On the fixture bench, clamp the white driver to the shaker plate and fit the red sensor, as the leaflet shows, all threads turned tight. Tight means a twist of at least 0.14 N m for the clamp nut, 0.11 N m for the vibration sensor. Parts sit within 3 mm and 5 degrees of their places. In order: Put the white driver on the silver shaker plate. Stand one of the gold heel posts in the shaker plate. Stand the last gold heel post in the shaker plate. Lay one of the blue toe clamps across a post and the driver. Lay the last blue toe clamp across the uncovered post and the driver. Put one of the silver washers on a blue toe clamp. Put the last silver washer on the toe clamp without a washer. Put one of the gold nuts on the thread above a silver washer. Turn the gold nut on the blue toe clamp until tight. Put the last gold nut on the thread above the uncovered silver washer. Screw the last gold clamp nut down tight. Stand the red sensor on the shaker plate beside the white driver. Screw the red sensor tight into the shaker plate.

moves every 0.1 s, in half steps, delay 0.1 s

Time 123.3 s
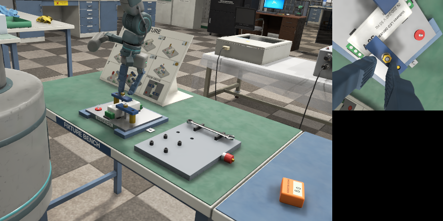C523 R466590515483598503404482520021e449449465

R492494440
R506498479
R516500533
R518500566
R513498563
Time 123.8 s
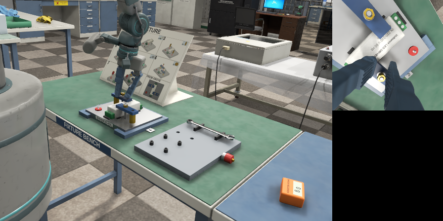C523 R466590511482598504404482520021e450449464

R498500521
R485496465
R481494431
R493494442
R506498479
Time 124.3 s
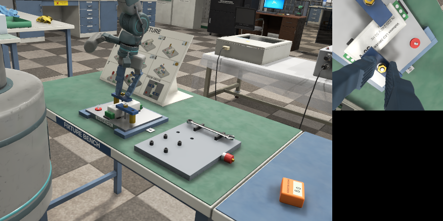C523 R464589508483598504404483520021e450445462

R516500533
R518500566
R513500561
R498500521
R485496465
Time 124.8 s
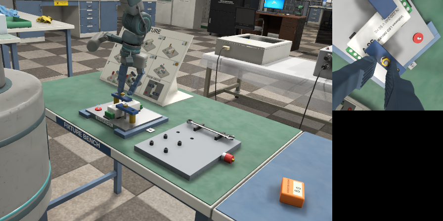C523 R467590517483598503404482521021e450450466

R483494430
R493494442
R506498479
R516500533
R518500566
